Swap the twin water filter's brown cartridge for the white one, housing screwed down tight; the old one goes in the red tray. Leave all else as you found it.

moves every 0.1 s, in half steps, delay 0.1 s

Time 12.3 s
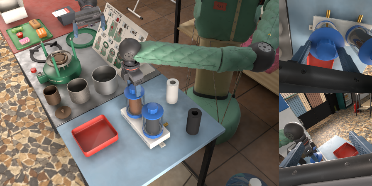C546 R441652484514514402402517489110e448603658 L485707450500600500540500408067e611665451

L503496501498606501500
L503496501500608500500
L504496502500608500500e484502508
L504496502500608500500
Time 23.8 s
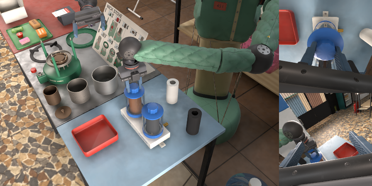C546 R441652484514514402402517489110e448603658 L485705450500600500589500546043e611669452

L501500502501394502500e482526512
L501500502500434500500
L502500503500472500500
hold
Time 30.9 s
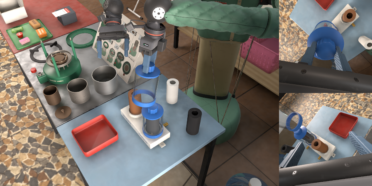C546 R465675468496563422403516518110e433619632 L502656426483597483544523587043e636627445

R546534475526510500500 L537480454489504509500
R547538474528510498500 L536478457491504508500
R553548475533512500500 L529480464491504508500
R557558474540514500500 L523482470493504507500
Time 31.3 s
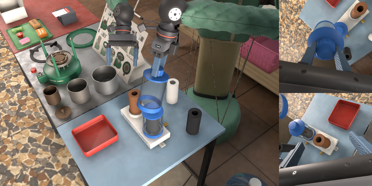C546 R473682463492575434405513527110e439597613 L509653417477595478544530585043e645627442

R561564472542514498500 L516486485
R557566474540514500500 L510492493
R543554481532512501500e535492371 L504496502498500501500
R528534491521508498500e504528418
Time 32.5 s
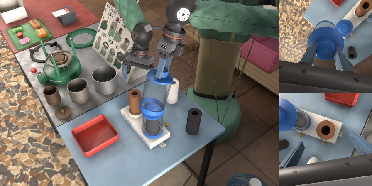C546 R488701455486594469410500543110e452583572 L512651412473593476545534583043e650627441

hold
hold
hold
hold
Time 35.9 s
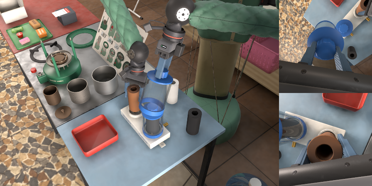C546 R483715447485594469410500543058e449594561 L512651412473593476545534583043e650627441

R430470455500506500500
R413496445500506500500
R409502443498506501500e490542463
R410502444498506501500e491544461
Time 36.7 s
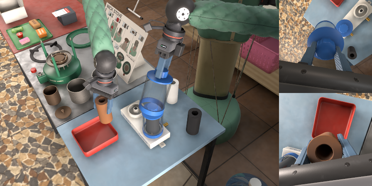C546 R451711427483594471414500551058e446602557 L512651412473593476545534583043e650627441

R432524459498506501500
R459534474498506501500
R485534491
R500518500
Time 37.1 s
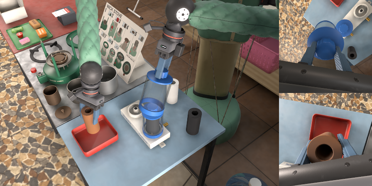C546 R437718418482594471416501554058e447608550 L512651412474593476545534583043e650627441

hold
hold
hold
R502520503e500534471
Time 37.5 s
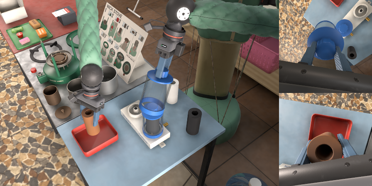C546 R437719418481594471416500554058e447609549 L512651412473593476545534583043e650627441

R502542503e501540466
R502552503e502542463
R504542502e503538465
R504530502
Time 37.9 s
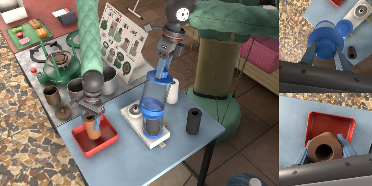C546 R437728418482594471416500554058e446612546 L512651412474593476545534583043e650627441

R503518505
R502506503
hold
hold
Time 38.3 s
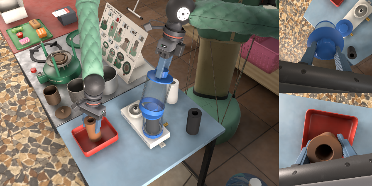C546 R437732418481594471416500554058e446614545 L512651412473593476545534583043e650627441

hold
R504498502500500500519
hold
R504498502
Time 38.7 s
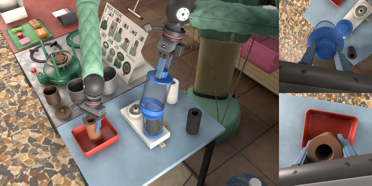C546 R437732418481594471416500554058e446615545 L512651412473593476545534583043e650627441

hold
R506482506
R510460512
R514432522
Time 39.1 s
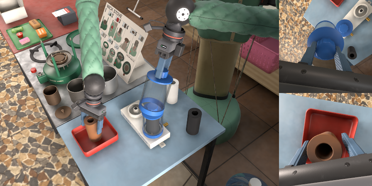C546 R437731419482594471416500554077e446614545 L512651412473593476545534583043e650627441

R519410528e498476526
R531404537500500500505e497472531
R549418545503498501500e498474530
R566442550503494501509e502474525
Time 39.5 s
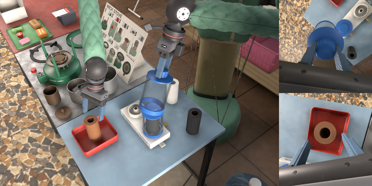C546 R442714425481594470416500554077e446606554 L512651412473593476545534583043e650627441

R587472555502490499500e504480517
R598492558502490499503e505482511
R602500560502490499500e505488504
R602498560503488501503e505488504
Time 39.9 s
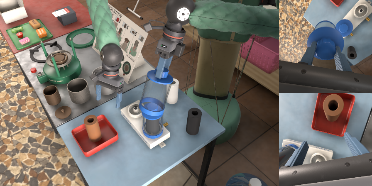C546 R460709436483594470413500549089e446599563 L512651412473593476545534583043e650627441

R600498561503488501500
R603498561502488499504
R602498560502488499500
R602498560503488498503
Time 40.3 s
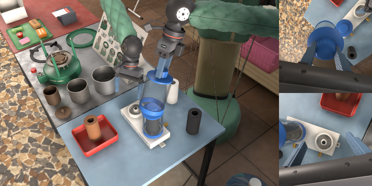C546 R478709446485594470409500542096e447594567 L512651412473593476545534583043e650627441

R599498559503490498500
R599498559502490499503
R599498559502488499500e513492480
R603498561502488499504e498514479
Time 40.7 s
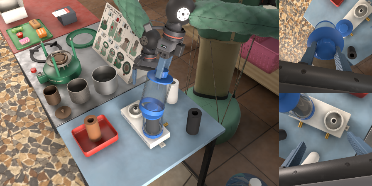C546 R501709460489595470406500534102e450589567 L512651412473593476545534583043e650627441

R602500560502488499500e489530476
R598500558502488499503e500518471
R591498555502490499500e517494465
R582498549502492499500e515502464
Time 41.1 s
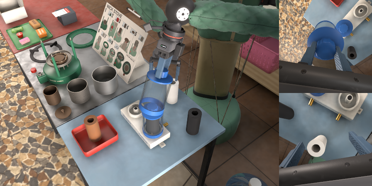C546 R521710472492595470403500526109e450590565 L512651412474593476545534583043e650627441

R564496535502494499500e493526471
R540498524502496499500e484538479
Re488526489
hold
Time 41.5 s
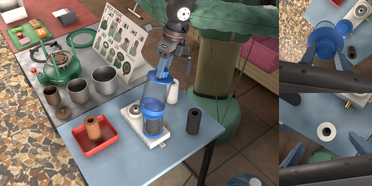C546 R532710478493595470402500522109e451591561 L512651412473593476545534583043e650627441

hold
hold
hold
R506498501
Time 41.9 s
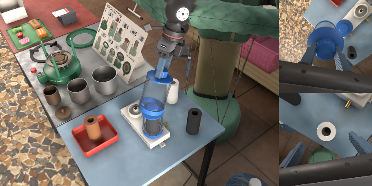C546 R532710478493595470402500522109e450592561 L512651412473593476545534583043e650627441

hold
hold
hold
hold
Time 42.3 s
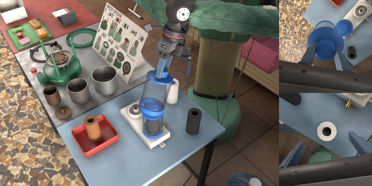C546 R532710478493595470402500522109e450592560 L512651412473593476545534583043e650627441

hold
R501518497500498500488
R496542493498498501473
R494564487
R495572482
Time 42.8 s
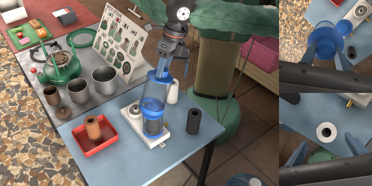C546 R532713478494595470402500521090e450594558 L512651412473593476545534583043e650627441

R496570479
R498560482
R498544487
R502530492
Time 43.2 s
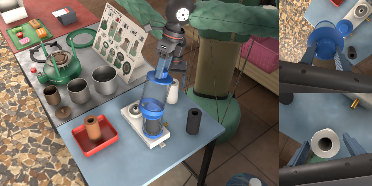C546 R530728474493595470402500521082e451602548 L512651412474593476545534583043e649627441

R503514498
hold
hold
hold
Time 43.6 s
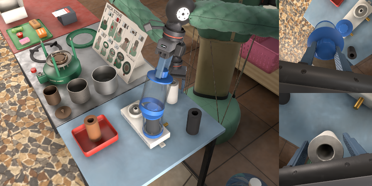C546 R530734472493595470402500521082e451605545 L512651412473593476545534583043e650627441

hold
hold
R500498500
hold
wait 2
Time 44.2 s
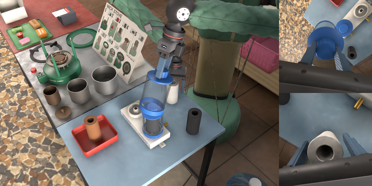C546 R530734472493595470402500521082e451605545 L512651412473593476545534583043e650627441

R502496503500500500460
R502496503500500500460
R503496501500500500460
R503498501500500500466
hold
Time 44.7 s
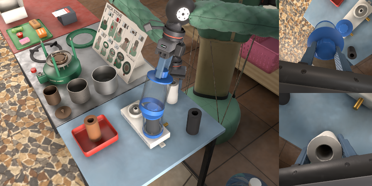C546 R530733472493595470402500521057e450605545 L512651412473593476545534583043e650627441

hold
R502486503
R502466503
R504440502
R503416501
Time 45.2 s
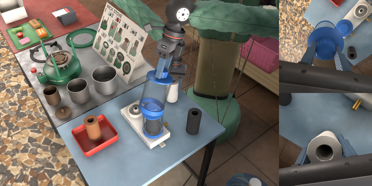C546 R529729472494595470402500521057e450603547 L512651412473593476545534583043e650627441

R489410495500502500500
R466420482501504502500
R440442468501508502500e483498540
R421468456500512500500
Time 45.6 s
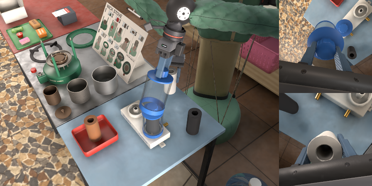C546 R525713469493595470403500523057e450595558 L512651412473593475545534583043e650627441

R408488451500512500500
R406494449500512500500
R406492449498514501500
R408492451498514501500
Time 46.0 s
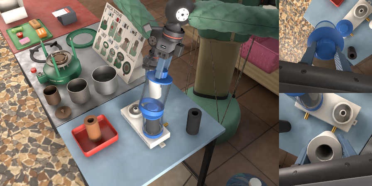C546 R505710459491595471405501532057e446598565 L512651412474593476545534583043e649627441

R413496455499512503500
R419506458499512503500e491528482
R437518467498512501500
R465530483500510500500
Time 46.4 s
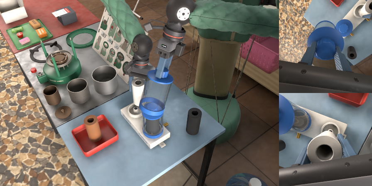C546 R487711449488595472408500540057e443601567 L512651412473593476545534583043e650627441

R491526497
hold
hold
hold
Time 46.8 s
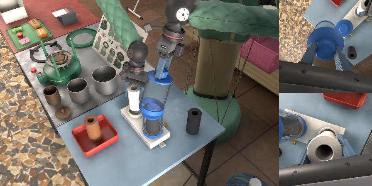C546 R484716448487595473410500543057e443604564 L512651412473593476545534583043e650627441

hold
R502506499
R503514498498502501500
R504516499
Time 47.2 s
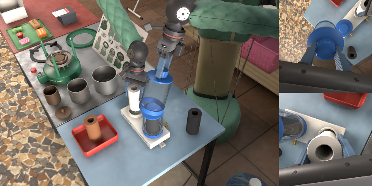C546 R484717448487595472410500543057e443604564 L512651412473593476545534583043e650627441

R504514502
R502516503
R502520503
R504518502
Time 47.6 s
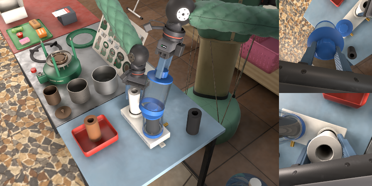C546 R484721448486595472410500544057e443605562 L512651412473593476545534583043e650627441

R503516501
R503508501
hold
hold
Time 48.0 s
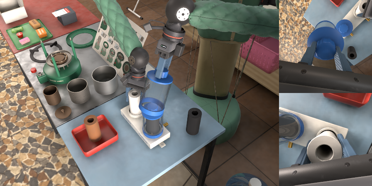C546 R484724447486595472410500544057e443606560 L512651412473593476545534583043e650627441

R504496502
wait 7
R504496502500500500520
hold
hold
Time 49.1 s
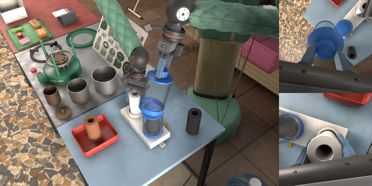C546 R484724447486595472410499544057e443606560 L512651412473593476545534583043e650627441

R501496502
R502492503
R506474508
R508450516
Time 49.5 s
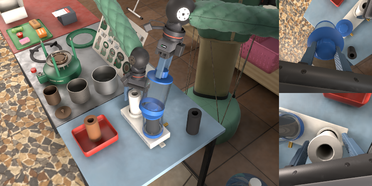C546 R484724447486595472410500544077e443606560 L512651412473593476545534583043e650627441

R512420526
R515402533500500500507
R510394537e493484550
R494402542500500500507e488492558 L502496506502500499500
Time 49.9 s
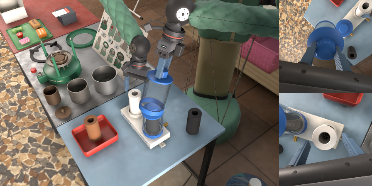C546 R486710452486595472410500544083e443600569 L512651412473593476545534583043e650627441

R459426551502500503500e481506570 L489506519504498495500
R427450560502500506504 L475514538509494492500
R410470564502502506500 L460524560514492486500
R407474562503502508505 L451526575519490482500
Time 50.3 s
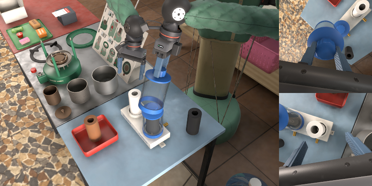C546 R479694462484595472410498544093e438601588 L510653416477595478544530584043e645627442

R407476562503502508500 L447530583521490481500
R408474563503502508505e474560580 L448532585521490481500
R409474562501502509500e476570576 L451530582519490482500
R408474561501502509504e481570570 L452524580518490483500
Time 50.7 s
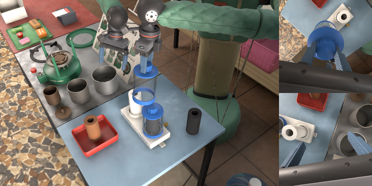C546 R459690475480594473411494544103e433612609 L498660432492599492541511591043e628628447

R412476558503500508500e484576566 L454516571511494491500
R419478556503500508500e486580555 L459514561
R436482545503502508500e490568535 L473530539500500500500
R459486529e495540518 L487550520
